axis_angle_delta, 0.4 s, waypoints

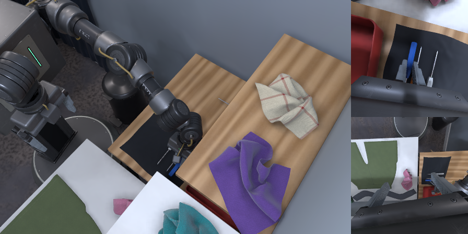R 438 -128 1208, 0 0 -100, 0 100 0, 110. L 691 38 820, -6 -31 -95, -98 20 0, 15. Base. Camera 858 -269 1842, -23 41 -88, 90 44 -3

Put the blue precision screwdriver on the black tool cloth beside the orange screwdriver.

right position: 0.0 0.0 0.0
left position: 0.0 0.0 0.0; gripper: 3.0
base: 0.0 0.0 0.0
